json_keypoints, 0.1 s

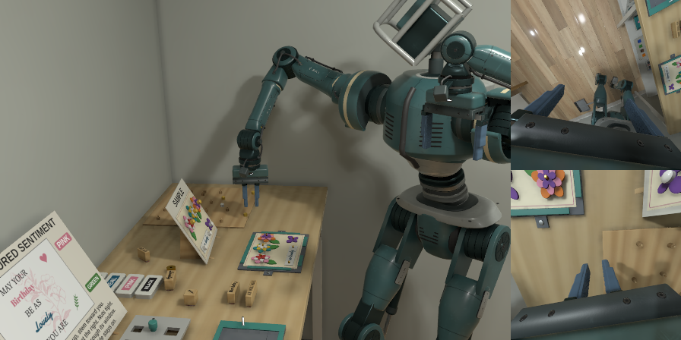R 280 -483 68, 0 -1 -100, 77 -63 1, 23. L 318 240 408, 0 0 -100, 0 -100 0, 110. Base. Camera 1398 903 790, -60 -73 -33, -76 65 -4
{"right": {"points": [279.3, -481.7, 187.7, 262.9, -469.5, 67.5, 296.4, -496.9, 67.9]}, "left": {"points": [318.4, 239.6, 527.8, 318.6, 174.5, 407.9, 318.4, 304.5, 407.8]}, "base": [0.0, 0.0, 0.000]}

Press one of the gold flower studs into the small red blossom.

{"right": {"points": [276.9, -515.6, 172.7, 258.9, -504.8, 52.6, 294.0, -530.2, 52.9]}, "left": {"points": [318.6, 239.2, 528.0, 318.8, 174.1, 408.0, 318.6, 304.1, 407.9]}}
